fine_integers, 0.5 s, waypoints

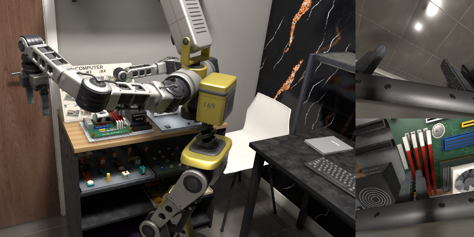R 475 -140 80, 0 0 -100, 63 78 0, 6. L 432 444 332, 0 0 -100, -92 38 0, 110. Base. Camera -401 1227 798, 34 -84 -41, -91 -40 7
47533,-14032,8039,-10471,-29593,31,626,43198,44379,33196,17473,-26095,-5,11000,0,0,0

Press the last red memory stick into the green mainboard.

47520,-14023,7265,-10477,-29598,25,644,43192,44380,33201,17473,-26096,-3,11000,-2,6,1
